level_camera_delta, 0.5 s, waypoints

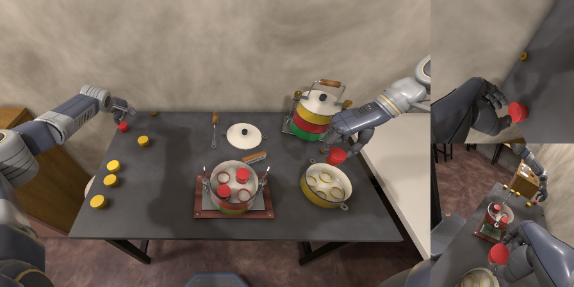R 317 404 304, -1 98 -18, -100 0 8, 22, tips 15 21 124, 15 71 125, 7 45 63, -10 42 56, -22 41 51. L -405 570 612, -33 94 5, -14 0 -99, 20, tips 15 -29 124, 21 -64 126, 4 -64 126, -12 -65 121, -27 -67 109. Base. Head 0 50. Camera 1416, 0 77 64, 100 0 0

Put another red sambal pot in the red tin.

R383497481500456501485t500514498i502486497m500500500r501499501l500501500 L500501500500500500499t501500499m500501499r500500500l500500500 B500500500 E500500
